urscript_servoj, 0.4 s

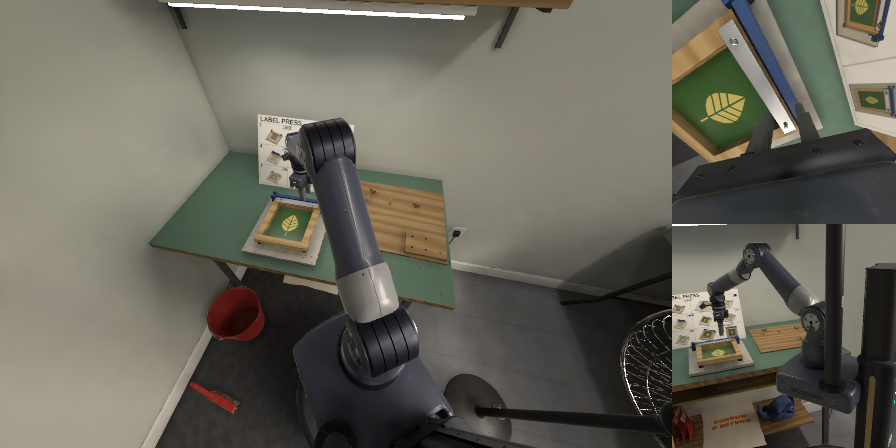R joints 5 58 56 0 67 -46, 645 -54 99, 0 0 -100, 65 -76 0, 33. Torso joints 510. Base. Camera 10 121 729, 56 -27 -79, -44 -90 0
servoj([0.0930, 1.0064, 0.9753, 0.0009, 1.1634, -0.8039])
rq_move(178)
set_torso([0.510])
set_base([0.000, 0.000, 0.0000])

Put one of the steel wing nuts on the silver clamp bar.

servoj([0.2569, 0.9778, 1.0293, -0.0052, 1.1407, -0.4369])
set_base([0.000, 0.000, 0.0001])
